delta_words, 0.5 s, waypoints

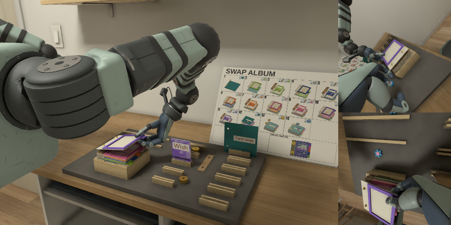R -106 362 812, -95 19 -26, 17 98 9, 0, tips 13 35 104, 18 45 105, 4 44 105, -10 42 102. L -278 344 900, 1 100 0, -88 1 47, 24, tips 13 -14 91, 14 -64 91, 5 -36 62, -8 -34 55. Base. Camera 470, -1 33 94, 100 3 0

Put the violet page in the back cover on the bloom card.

R left 3 up 5 away 1 tipnear 2 tipright 5t501512495i500493497m500498498r500498499 L left 1 tipaway 0 open 1t500500500m500499499r500500500 B500500500
